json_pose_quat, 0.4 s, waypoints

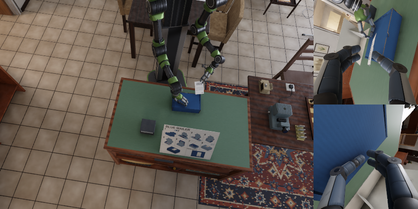R 581 -29 95, 44 58 -68, 39 56 73, 3, tips 0 -10 145, 12 10 147, -12 10 147. L 426 145 186, 64 -71 -28, -43 -3 -90, 23, tips 0 21 145, 12 -19 146, -12 -19 146. Base. Camera 1313 -504 1797, -41 12 -90, 19 98 5
{"right": {"position": [0.581, -0.029, 0.095], "rotation": [0.131, 0.279, 0.874, 0.375], "gripper": 0.003, "thumb": [0.000, -0.010, 0.145], "index": [0.012, 0.010, 0.147], "middle": [-0.012, 0.010, 0.147]}, "left": {"position": [0.426, 0.145, 0.186], "rotation": [0.116, -0.410, 0.686, -0.590], "gripper": 0.023, "thumb": [0.000, 0.021, 0.145], "index": [0.012, -0.019, 0.146], "middle": [-0.012, -0.019, 0.146]}, "base": [0.000, 0.000, 0.000]}

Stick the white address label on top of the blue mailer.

{"right": {"position": [0.578, -0.029, 0.087], "rotation": [0.127, 0.281, 0.875, 0.372], "gripper": 0.027, "thumb": [0.000, -0.034, 0.150], "index": [0.012, 0.011, 0.147]}, "left": {"position": [0.427, 0.146, 0.186], "rotation": [0.115, -0.410, 0.686, -0.590], "gripper": 0.022, "thumb": [0.000, 0.020, 0.146], "index": [0.012, -0.020, 0.146]}}
